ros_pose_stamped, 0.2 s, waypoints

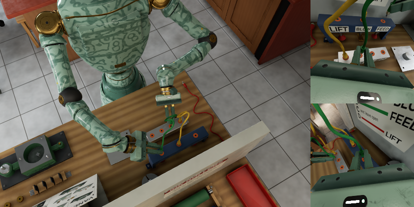R 660 27 151, 28 80 -53, 94 -33 0, 12. L 530 131 90, 83 -17 -53, -21 -98 0, 12. Base. Camera 961 -78 1185, -44 14 -89, 34 94 -2
right_pose: {position: {x: 0.6598, y: 0.0269, z: 0.1514}, orientation: {x: -0.712, y: -0.506, z: -0.397, w: 0.282}}
right_gripper: {position: 0.0119}
left_pose: {position: {x: 0.5299, y: 0.1311, z: 0.0904}, orientation: {x: 0.869, y: -0.091, z: 0.484, w: 0.049}}
left_gripper: {position: 0.0122}
base: {forward: 0.0000, left: 0.0000, turn_left: 0.000}

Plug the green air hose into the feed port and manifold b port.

right_pose: {position: {x: 0.6593, y: 0.0281, z: 0.1372}, orientation: {x: -0.712, y: -0.506, z: -0.397, w: 0.282}}
right_gripper: {position: 0.0003}
left_pose: {position: {x: 0.5298, y: 0.1319, z: 0.0729}, orientation: {x: 0.869, y: -0.092, z: 0.484, w: 0.049}}
left_gripper: {position: 0.0004}
base: {forward: 0.0005, left: 0.0003, turn_left: 0.000}
